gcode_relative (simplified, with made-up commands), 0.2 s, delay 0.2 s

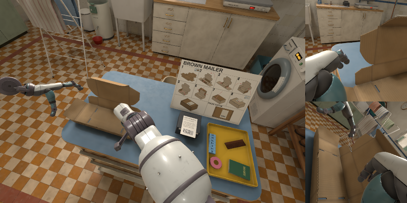R 756 -105 123, 30 1 -96, 55 82 18, 65, tips 21 0 153, 21 116 155, 8 54 93. L 779 249 88, -8 -59 -81, -99 12 2, 119, tips 21 45 130, 30 -160 130, 5 -160 131. Base. Camera 443 -297 730, 60 14 -79, 28 -96 5

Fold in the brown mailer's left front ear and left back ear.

T1 G91 G1 X6.6 Y40.3 Z-18.3 A-2.0 B3.2 C6.6 S65.0
T2 G91 G1 X3.8 Y-1.2 Z-4.1 A-1.8 B0.2 C-1.0 S119.0
